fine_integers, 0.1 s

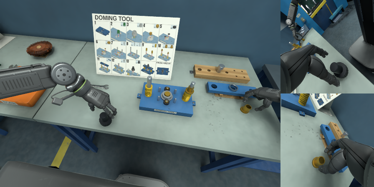R 512 -420 52, 0 0 -100, 79 61 0, 41, tips 13 12 105, 20 66 106, 5 66 106, -8 33 55, -18 33 50. L 355 202 79, 0 0 -100, 13 99 0, 78, tips 12 6 105, 20 -84 106, 6 -84 106, -8 -34 55, -18 -33 50. Base. Head 9 53. Camera 126 12 549, 59 10 -80, 16 -99 0
51189,-42019,5215,13786,28177,15,4067,1252,1241,10458,2041,6553,10561,484,6583,10581,-794,3338,5507,-1756,3254,5016,35468,20167,7859,2121,31325,70,7778,1249,605,10458,1956,-8435,10588,563,-8430,10557,-794,-3365,5544,-1791,-3294,4984,0,0,0,1642,9295

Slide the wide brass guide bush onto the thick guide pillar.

51070,-41982,2955,13792,28184,22,2949,1251,1723,10457,2041,5974,10560,484,6005,10581,-797,3383,5476,-1736,3257,5030,35462,20173,7861,2121,31327,51,7824,1257,663,10488,1953,-8431,10591,566,-8416,10553,-795,-3367,5488,-1773,-3295,4977,11,7,-4,1640,9295
